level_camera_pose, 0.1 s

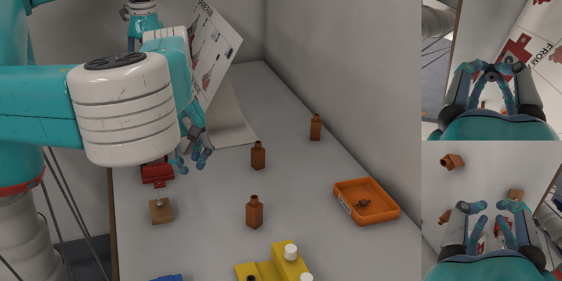R -60 450 667, 8 100 2, -89 7 44, 26, tips 0 -20 124, 20 0 123, 0 19 123, -20 0 123. L -161 390 987, 1 100 0, 10 0 100, 20, tips 0 16 122, 16 0 123, 0 -17 122, -17 0 122. Base. Camera 573, -2 52 85, 100 5 0
R485612417508600502411507544026t500500500i500500500m500500500r500500500 L460597497501600500510500600020t500500500i500500500m500500500r500500500 B500500500

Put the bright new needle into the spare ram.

R474614416502600500410502543026r499500500 L460597497501600500510500600005t500479487i470500480m500530479r529500481
